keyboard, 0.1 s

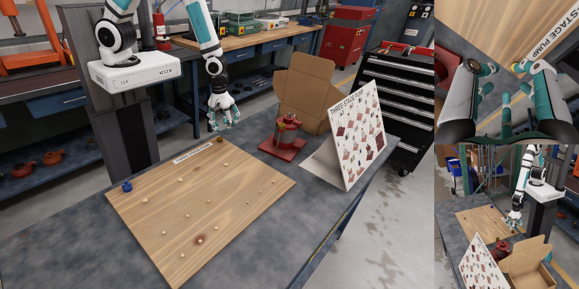R 35 511 850, 14 99 -4, -42 10 90, 55, tips 0 -35 147, 33 -11 147, 21 29 146, -21 29 147, -34 -11 146. Base. Camera 609, 1 59 81, 100 -1 0

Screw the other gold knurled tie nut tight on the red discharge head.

> a5 f3 w1 k1 q7 j1 x1
